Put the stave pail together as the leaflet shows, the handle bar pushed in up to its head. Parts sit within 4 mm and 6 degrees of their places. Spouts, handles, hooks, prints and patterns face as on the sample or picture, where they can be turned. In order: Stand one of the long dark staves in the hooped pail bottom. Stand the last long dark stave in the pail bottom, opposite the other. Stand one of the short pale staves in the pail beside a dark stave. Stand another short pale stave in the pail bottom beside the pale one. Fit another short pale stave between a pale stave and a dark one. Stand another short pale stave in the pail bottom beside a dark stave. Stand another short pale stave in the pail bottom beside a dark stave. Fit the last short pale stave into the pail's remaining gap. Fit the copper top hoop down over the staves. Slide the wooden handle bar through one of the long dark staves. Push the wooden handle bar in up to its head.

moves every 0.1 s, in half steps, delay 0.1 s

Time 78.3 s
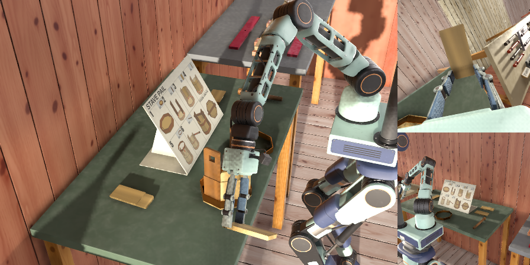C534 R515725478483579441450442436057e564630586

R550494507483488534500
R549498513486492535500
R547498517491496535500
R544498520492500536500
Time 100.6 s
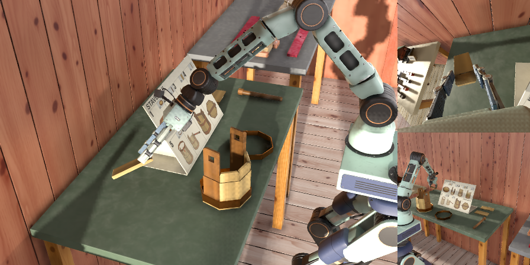C534 R451716540434570471492531595057e570620569

B502509500
B503515500
B504520500
B505523500
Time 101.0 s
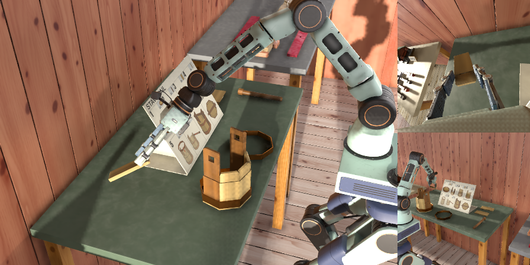C534 R448716536434570471492531595057e568620566

B506527500
B507530500
B508533500
B508534500
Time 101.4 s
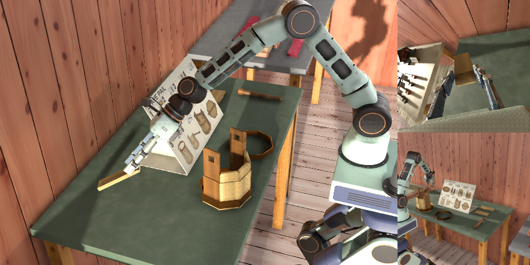C534 R441716526434570471492531595057e562620556

B508536500
B508537500
B508537501
B507535501
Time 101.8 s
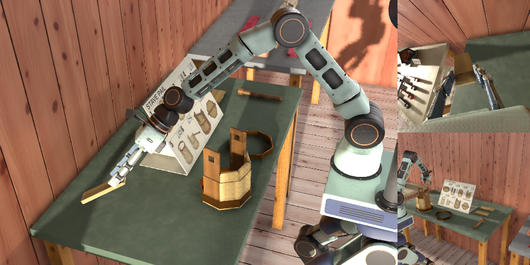C534 R432716512434570471492531595057e552620542

B507534500
B507532500
B507530500
B506527500
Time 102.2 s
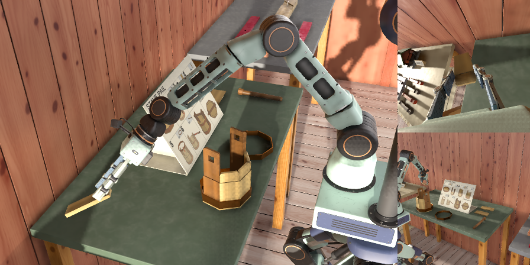C534 R423716500434570471492531595057e544620530

B505522500
B504518500
B503514500
B502509500
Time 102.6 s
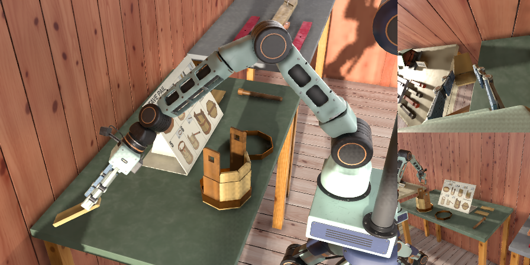C534 R418716492434570471492531595057e538620521

B501504500
hold
hold
hold
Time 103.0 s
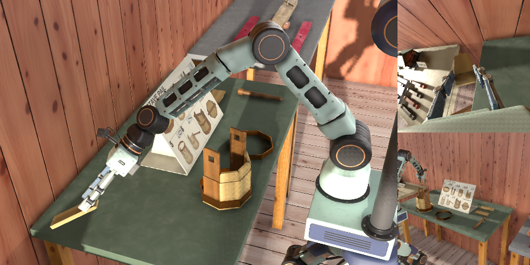C534 R417716491434570471492531595057e536620519

hold
R520498514498496495500
R541498530497490488500
R566496548498484479500
R582500557502482470500
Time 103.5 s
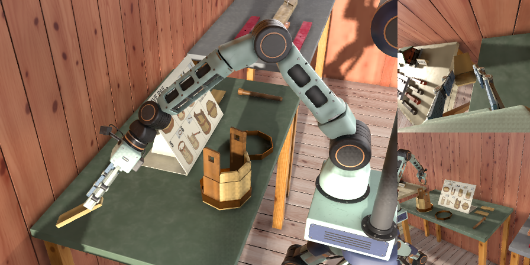C534 R421715494438572469490532594057e538618521

R591500561508482464500
R591502561512484459500
R587504559515486456500
R584502562518488455500
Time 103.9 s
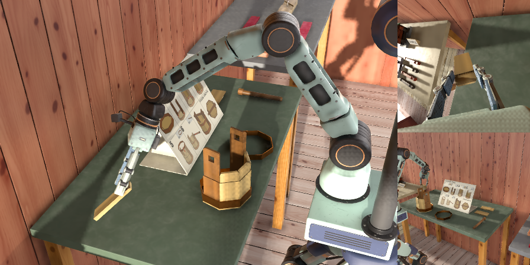C534 R440715507462586465486531594057e543614520

R584502562521490454500
R579502558522490455500
R575502558524492456500
R571500556524492456500
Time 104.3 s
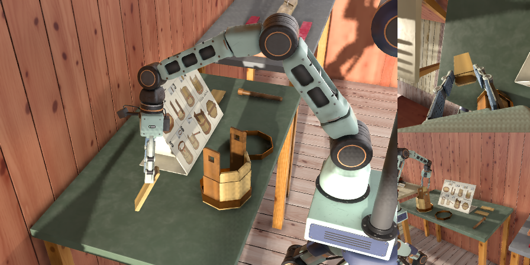C534 R458716520494597477487522597057e541615517

R567500555523494453500
R564500553523494453500
R559500549524494456500
R552500541521496463500e468530499
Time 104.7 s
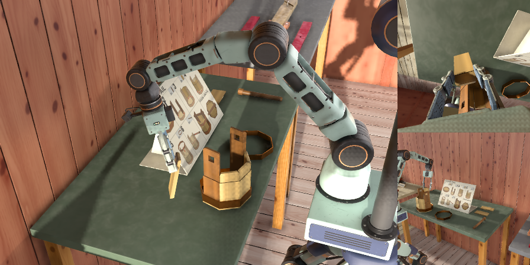C534 R472715532527596494487510599057e535621515

R540504529513498475500e479518502
R531506518507498484500e492508499
R523504508
R510502502502500496500
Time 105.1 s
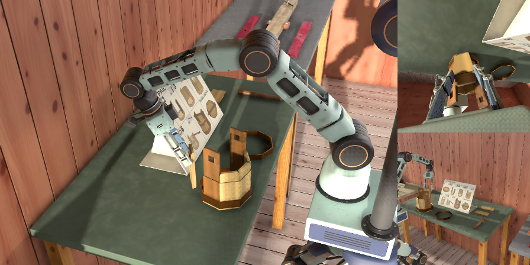C534 R482716539545589505486502599057e530624515

R504500502
hold
hold
hold
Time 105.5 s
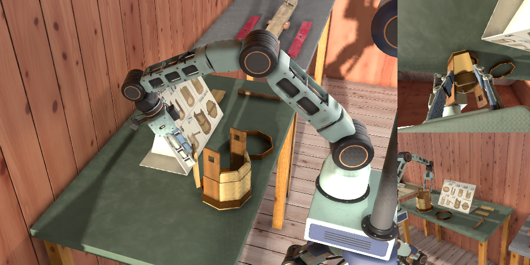C534 R483716539547588505486501599057e530624515

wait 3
R516502494503502499500
R532506488504504500500
R528506491504504502500
R516506498
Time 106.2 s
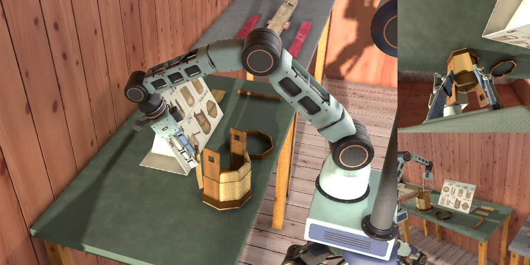C534 R487717538547588506488500599057e532622514

R506510501
R501514498
R500516500
R500518500
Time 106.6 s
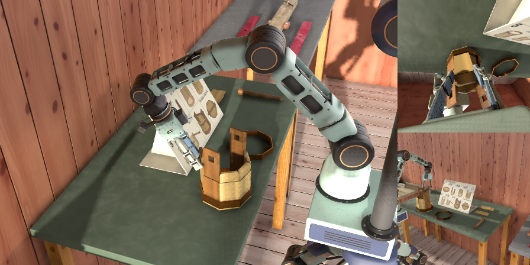C534 R489719538547588506489499599057e533621513

R498518499
R496518498
R497512501
hold
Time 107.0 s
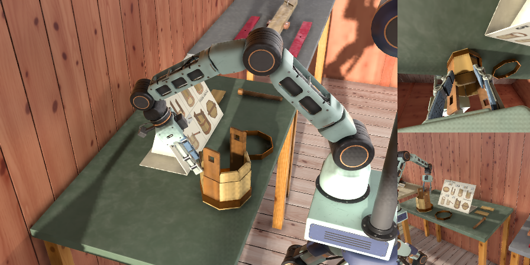C534 R488723537547588506489499599057e532623513

hold
hold
R504514502500500504500
R508520501500500509500
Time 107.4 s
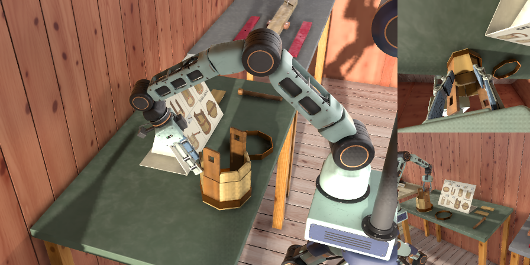C534 R488723537547588506489499599057e531623514

R508524501
R504526502500500504500
R502526501
R502524501
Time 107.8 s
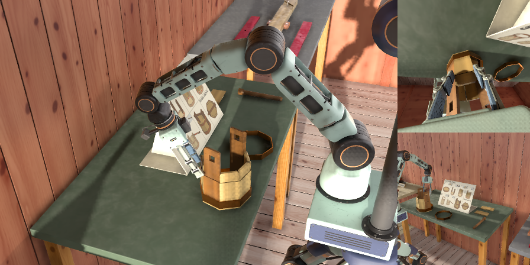C534 R490727538544590506489499599057e533622514

R500528500
hold
R500516500
R500504500
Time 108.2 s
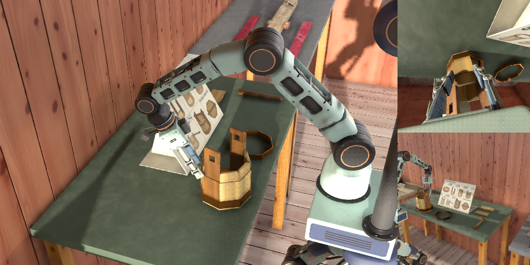C534 R490727538545589506489499599057e532622514

R500502500
hold
R500500500
hold
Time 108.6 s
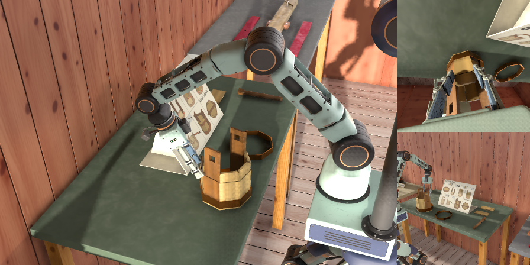C534 R490727538544590506489499599057e533622513

hold
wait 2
R500502500500500500520
hold
hold
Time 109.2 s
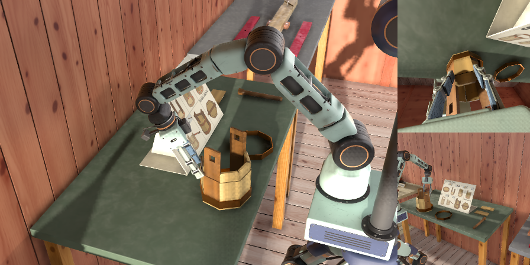C534 R490727538544590506489499599061e533622513

hold
hold
hold
R487490499499500502500
R467474496
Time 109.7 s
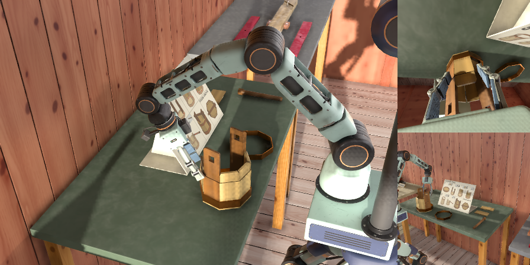C534 R490727538544590506489499599077e533622513

R453448501497502507500
R447416511492502518500
R468400532487500529500
R502402554482496536500
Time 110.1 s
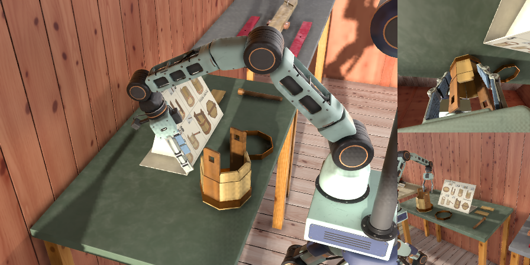C534 R481716538537593503490501599077e534621515

R526420569478490534500
R535442573479484528500
R531466562484482521500
R523482550488484517500
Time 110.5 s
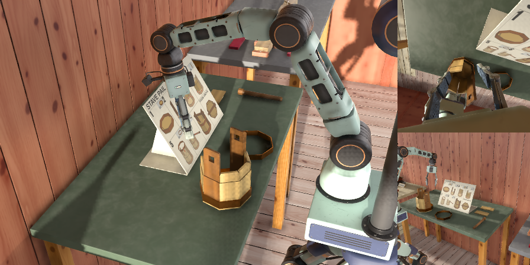C534 R484698552514598489481513597077e551610521

R516490533491488509500
R506498516496494505500
hold
hold
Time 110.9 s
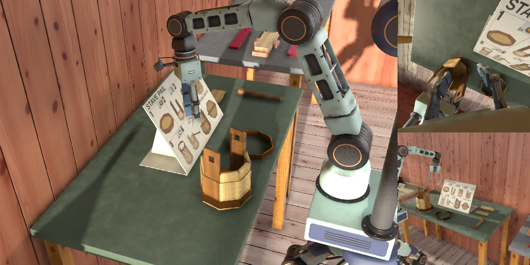C534 R487696559506598483471518594077e555609525

hold
B500499500
B501497500
B501494500
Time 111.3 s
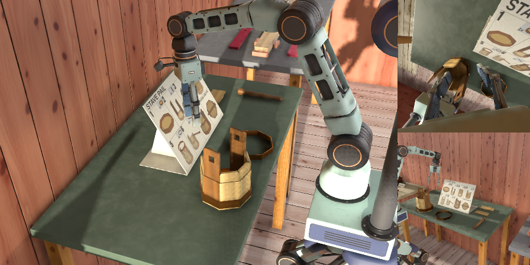C534 R487696559506598484471518594077e556609525

R499500502 B502491500
B503487500
B504484500
B504482500
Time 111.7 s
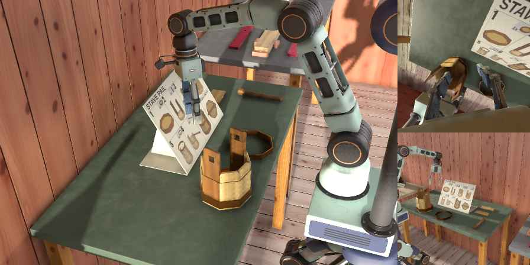C534 R488696563506598484471517594077e556609529

B505479500
B505476500
B506473500
B507471501
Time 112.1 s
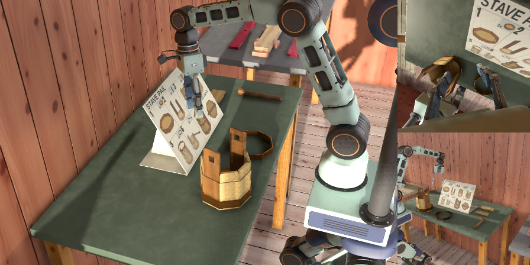C534 R489696572507598484471517594077e558609538

B507470501
B507468500
B507466500
B508464500
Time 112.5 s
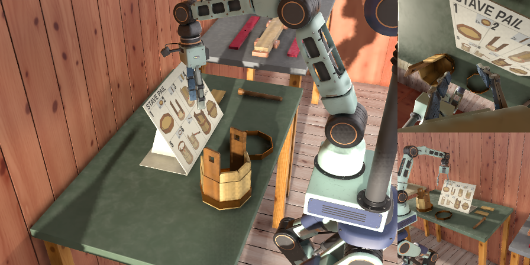C534 R492696586507598484471517594077e560609551

B509463500
B509462500
R500500500 B509462501
B509461501
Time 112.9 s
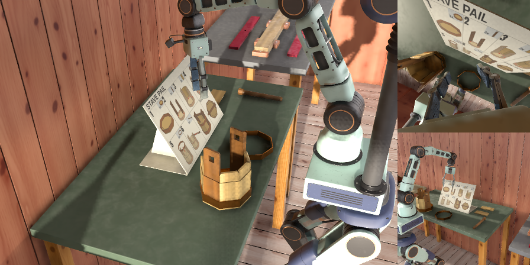C534 R494696602507598484471518594077e562609568

B509461500
B508461500
B508461500
B509462500
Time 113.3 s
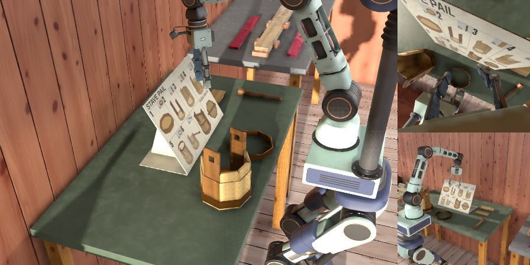C534 R497696619507598484471517594077e565609585

B509463500
B508464501
B508465501
B508466500
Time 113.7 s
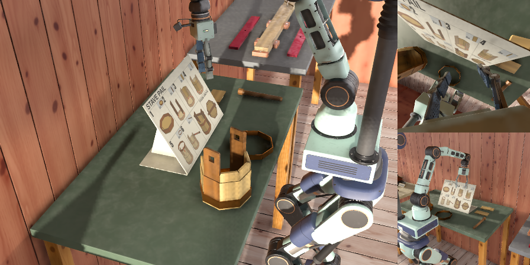C534 R500696636507598484471518594077e568609601

B507468500
B506470500
B506473500
B506476500
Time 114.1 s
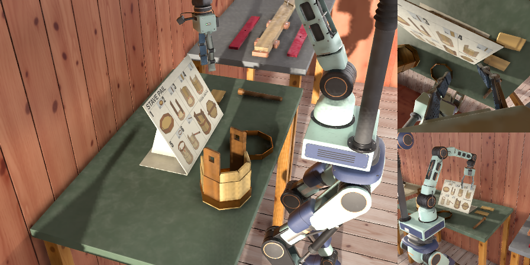C534 R502696650507598484471518594077e570609616

B505478500
B504480500
B504483500
B503486500
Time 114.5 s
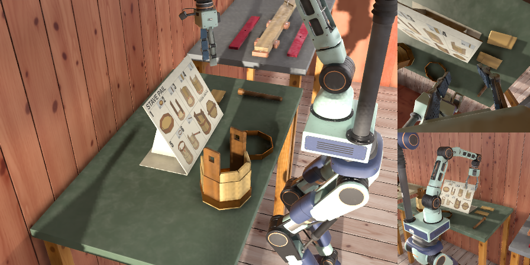C534 R504696660507598484471518594077e572609626

B503489500
B502492500
B501496500
hold
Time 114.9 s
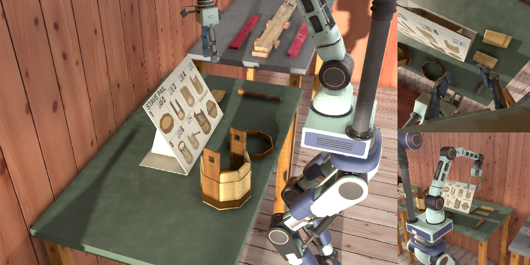C534 R504696665507598484471518594077e573609631

hold
hold
hold
R497510516498492504500
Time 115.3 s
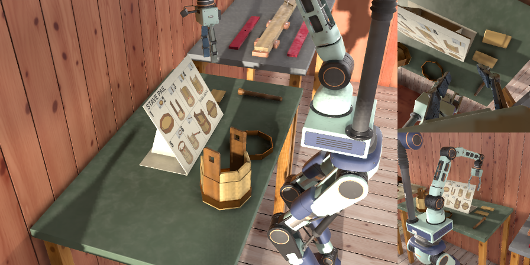C534 R505696665507598484471518594077e573609631

R491524533494484508500
R485538548490474513500
R481548557487466518500
R477558560486462520500
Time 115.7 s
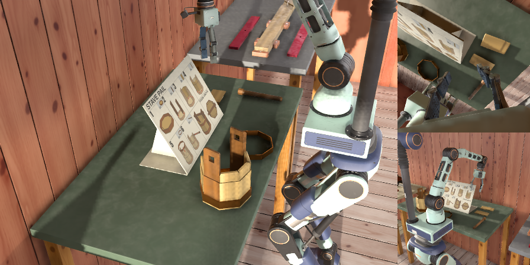C534 R503700671503598480459520589077e570611636

R475564561486462520500
R471566559488462521500
R469568558488460521500
R469570558488460521500
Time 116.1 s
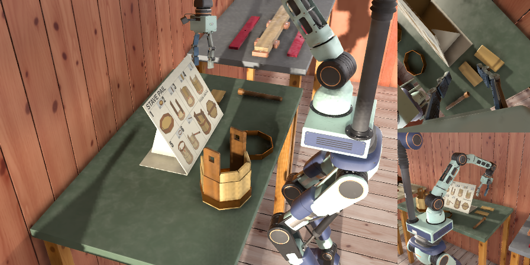C534 R497714684496595469432520571077e563622651

R467572558490460522500
R470572557492460523500
R472570553492460523500
R477566547495462522500
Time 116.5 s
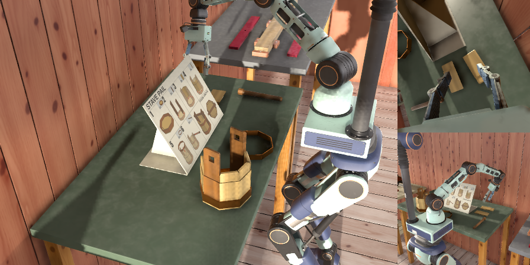C534 R490729697493591460412513545077e556640667

R483560538496468518500
R488546526498478514500
R493536515500486509500
R499520508
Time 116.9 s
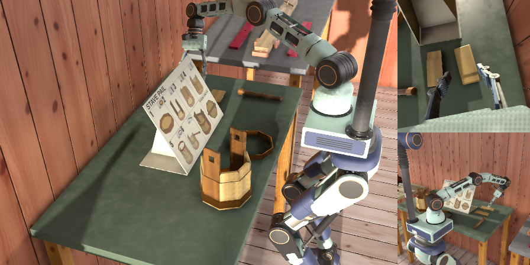C534 R486742705491588454402502522077e553661677

R499506502501498503500
hold
hold
hold
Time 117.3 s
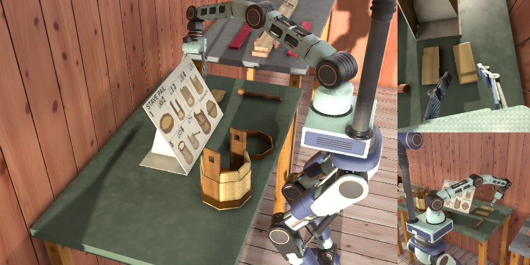C534 R486745706491588454402499518077e553663678

hold
hold
R495512506501504498500
R490526513499508497500
R491530509
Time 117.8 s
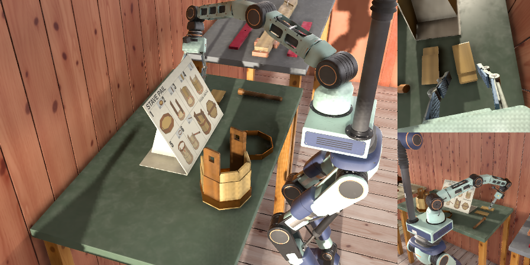C534 R486745706491588454402499519077e552664678

R498526504500502500500
R500514500
hold
hold
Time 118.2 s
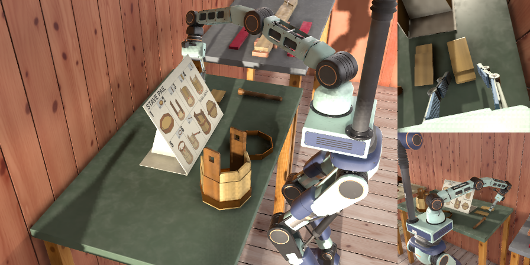C534 R484751708490588454402501522077e551669679

hold
R499500502500500500460
R500500500500500500460
R500500500500500500460
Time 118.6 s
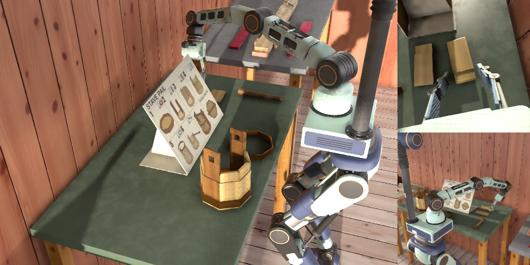C534 R484751708490588454402500522077e551669679

R500500500500500500460
R500500500500500500460
R500502500500500500490
R500498500502500501490
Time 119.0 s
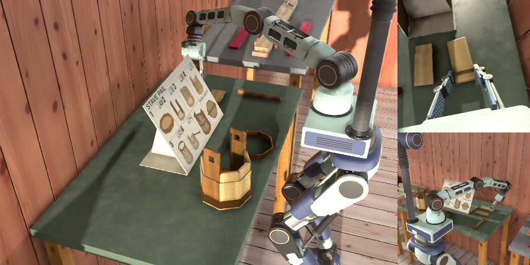C534 R484750708490588454402500522058e551669679

R504476502507496499490
R508448501514492498500
R516422498527484494500
R526414492538476493500
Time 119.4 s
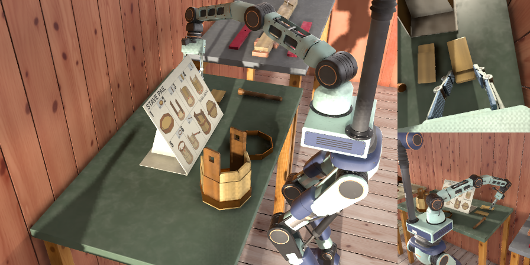C534 R485745708492591459402500520057e552662677

R533416486543470493500
R540424479540466494500
R545432472536460494500
R550436463531456494500
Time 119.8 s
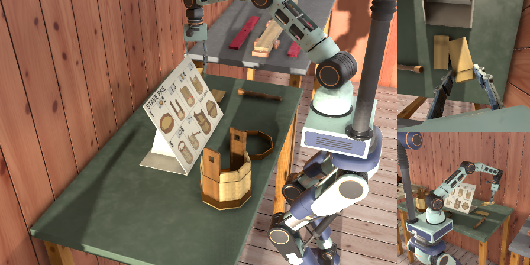C534 R492728706501599487400501498057e556634660

R555442452525454494500
R557448442518452495500
R557456432508450497500
R556464424501448498500
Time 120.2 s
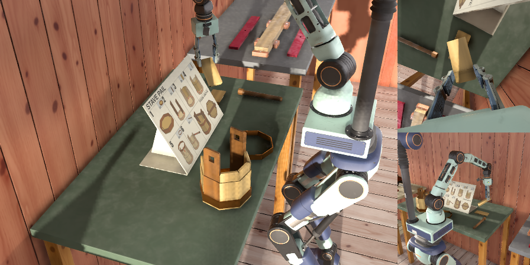C534 R502716698504600506405506469057e568615643

R555470422494448499500
R550476419488450501500
R543484419485450504500
R540488417481452507500
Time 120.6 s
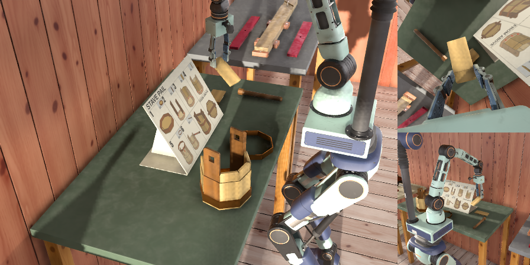C534 R516708679500600507428505431057e585604631

R533490416478454510500
R528494418477454512500
R525498421476456513500
R520500421476456515500
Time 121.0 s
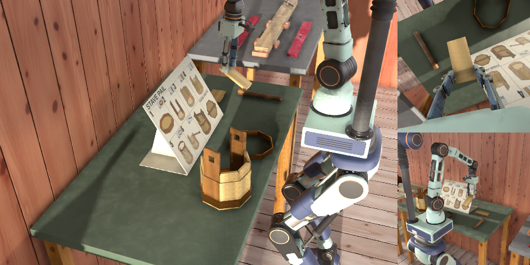C534 R524706661492599493457490411057e597600624

R517500424476456515500
R512502424477458518500
R510504424478458521500
R508504425477458522500
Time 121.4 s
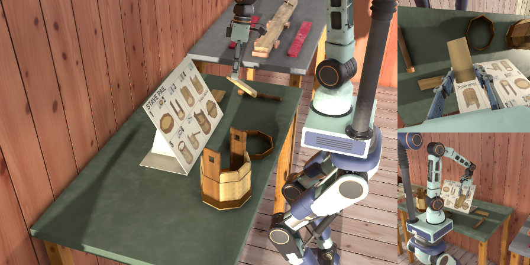C534 R527706644486595472490471405057e602599620

R503504429476458524500
R501506430478458525500
R496508430480458526500
R493508429479458528500
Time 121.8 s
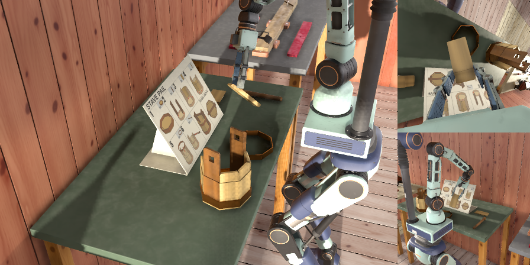C534 R529707628481586452526457414057e602599620

R490508430479460528500
R489508431480460530500
R485508432482460531500
R482510433482462531500
